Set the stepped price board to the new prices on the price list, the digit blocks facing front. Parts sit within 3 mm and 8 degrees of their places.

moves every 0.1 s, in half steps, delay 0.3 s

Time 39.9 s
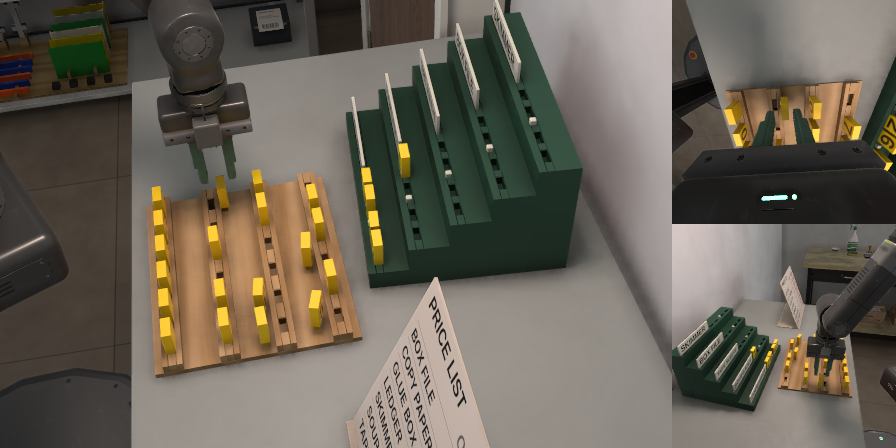C545 R446707481500600500598500518026e406565485

R500518500500502500500
R498524499500504500500
R498524499
R498520499
R498512499500500500474
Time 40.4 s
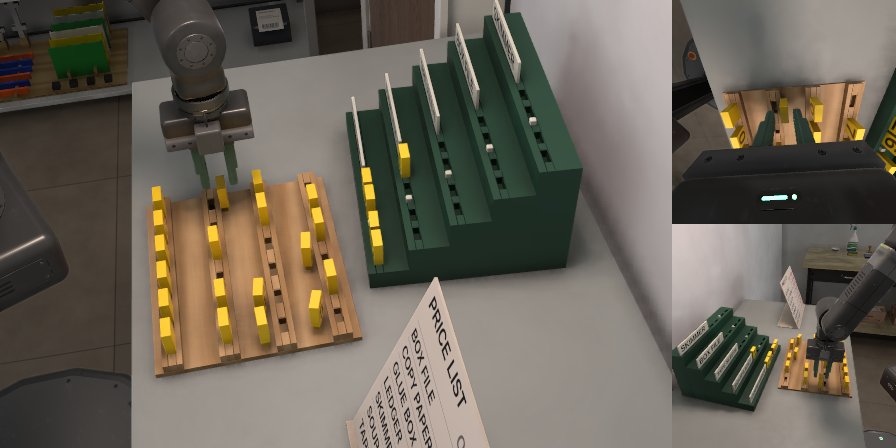C545 R446710481500600500599500517026e409566485

R498506499
hold
hold
hold
hold
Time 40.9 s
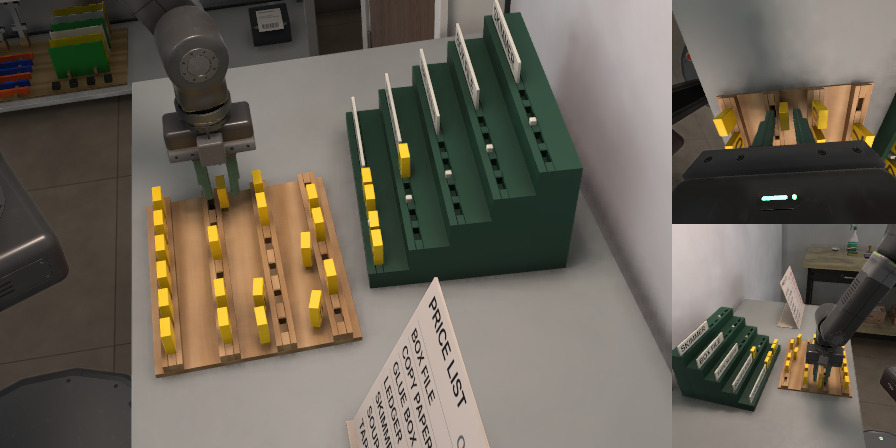C545 R446714481500600500599500517026e413569487

R497496501
R497484501
R498470499
R501464498
R503464499
